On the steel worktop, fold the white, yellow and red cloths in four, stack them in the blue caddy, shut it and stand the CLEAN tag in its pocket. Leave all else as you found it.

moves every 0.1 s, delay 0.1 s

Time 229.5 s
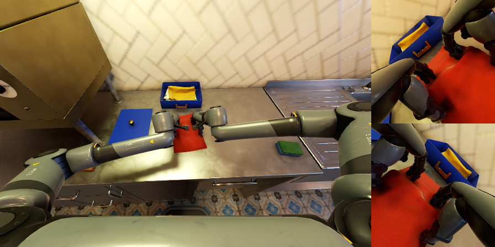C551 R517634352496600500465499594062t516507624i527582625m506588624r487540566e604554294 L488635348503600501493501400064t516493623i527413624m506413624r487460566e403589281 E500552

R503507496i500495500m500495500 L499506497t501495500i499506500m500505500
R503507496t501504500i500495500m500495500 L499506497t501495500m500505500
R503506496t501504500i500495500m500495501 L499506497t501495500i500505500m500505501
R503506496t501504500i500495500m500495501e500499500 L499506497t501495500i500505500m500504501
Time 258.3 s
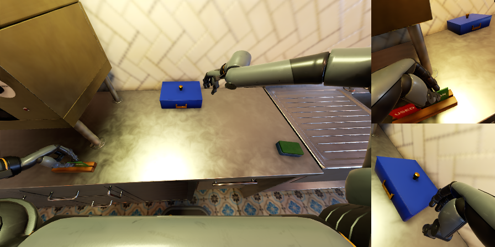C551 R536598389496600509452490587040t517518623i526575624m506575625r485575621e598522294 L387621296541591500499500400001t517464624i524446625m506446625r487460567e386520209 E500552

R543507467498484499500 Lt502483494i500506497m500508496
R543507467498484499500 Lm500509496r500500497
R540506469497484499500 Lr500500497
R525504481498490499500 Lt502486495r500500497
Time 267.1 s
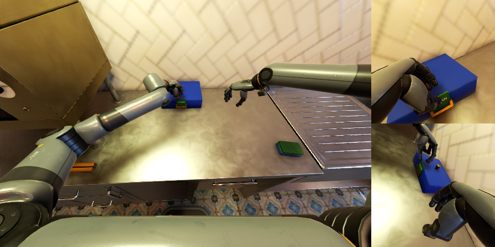C551 R561602370496600503426495567040t517518623i526575624m506575625r485575621e615525277 L494611389540591509494513401026t516474623i525432624m506432624r487459566e411579293 E500552

L484485469497499503500t500515500i501485500m500485500e475490487
L481489463497499504500t500513500i501487500m500487500e473491483
L479492459496499504500
L478493457496499504500
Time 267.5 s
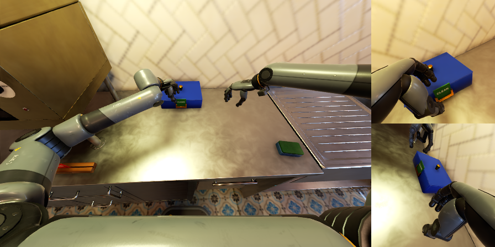C551 R561602370496600503426495567040t517518623i526575624m506575625r485575621e615525277 L487604377536593507495510401053t516488624i527418625m506418624r487460566e401575288 E500552

L478493456495500504500
L478493456495500505500
L478493456496499505500
L479494458496499504500
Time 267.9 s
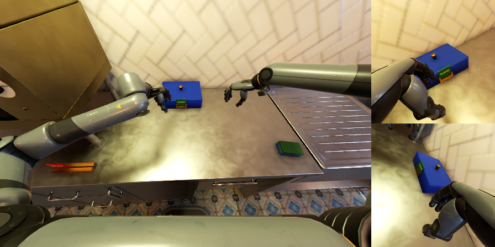C551 R561602370496600503426495567040t517518623i526575624m506575625r485575621e615525277 L476600355529596502496503400059t516491623i527415625m506415624r487460566e386569274 E500552

L487496474e486484483
L496499491498500501500
L500501500
hold
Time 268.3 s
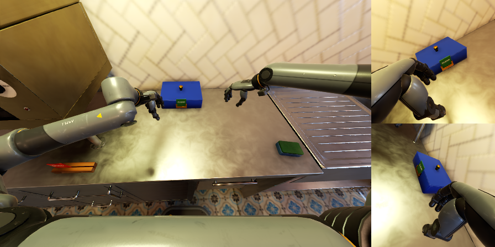C551 R561602370496600503426495567040t517518623i526575624m506575625r485575621e615525278 L471598347526596500496501400059t516491623i527415624m506415624r487460566e383565270 E500552

hold
hold
hold
L499500499
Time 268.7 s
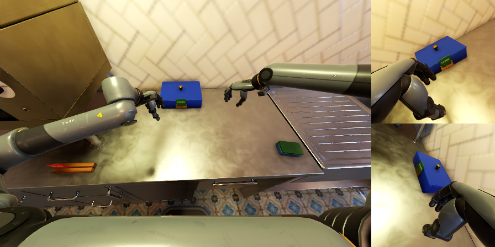C551 R561602370496600503426495567040t517518623i526575624m506575625r485575621e615525277 L471598346526597499496500400059t516491623i527415625m506415624r487460566e383565270 E500552

hold
hold
hold
hold
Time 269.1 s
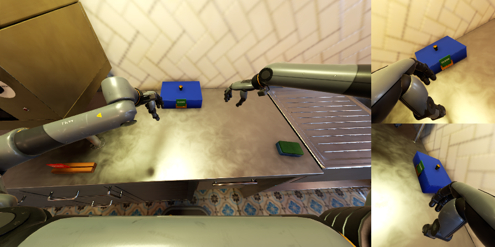C551 R561602370496600503426495567040t517518623i526575624m506575625r485575621e615525277 L471599346526596499496500400059t516491623i527415625m506415624r487460566e383565270 E500552

hold
hold
hold
hold
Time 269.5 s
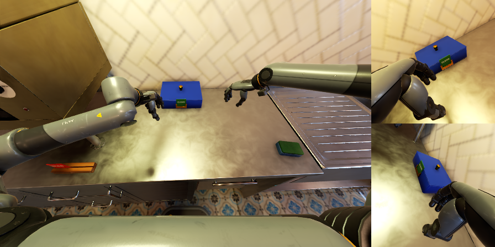C551 R561602370496600503426495567040t517518623i526575624m506575625r485575621e615525277 L471599346526597499496500400059t516491623i527415625m506415624r487460566e383565270 E500552

hold
hold
hold
hold
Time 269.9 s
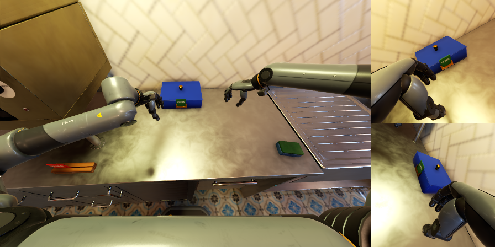C551 R561602370496600503426495567040t517518623i526575624m506575625r485575621e615525277 L471599346526597499496500400059t516491623i527415625m506415624r487460566e383565270 E500552

done
